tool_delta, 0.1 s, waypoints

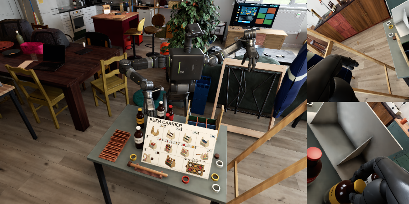R -3 822 963, 0 100 0, 19 0 -98, 19, tips 15 29 125, 25 61 126, 7 63 125, -10 40 60, -21 40 54. L 667 533 1179, 0 100 0, -6 0 100, 96, tips 15 12 123, 24 -105 124, 6 -106 125, -10 -40 66, -21 -39 60. Base. Camera 993, 1 59 81, 100 -1 0

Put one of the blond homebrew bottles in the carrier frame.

R530534465500500500486t503522493i497490496m499493497r500501498l500501498 L500500500500500500500t500500500i499500500m500500500r500500500l500499499 B500500500
